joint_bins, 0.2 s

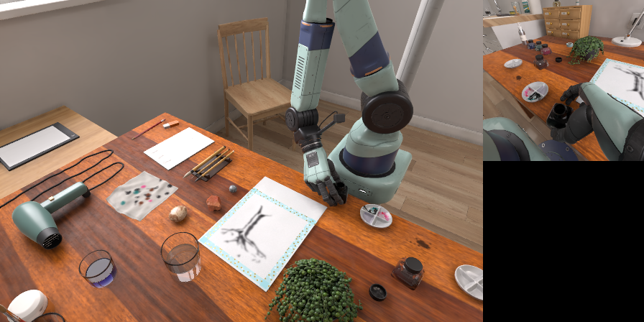R joints 68 32 6 146 56 50 -123, 183 -20 21, -20 58 -79, 95 32 0, 60, tips 15 9 124, 24 84 126, 6 84 125, -10 40 66, -21 39 59. Camera 776 118 601, -59 -49 -64, -62 79 -3

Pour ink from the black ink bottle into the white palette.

128 128 128 128 128 128 128 121 128 136 128 128 122 128 128 120 128 128 128 128 128 128 128
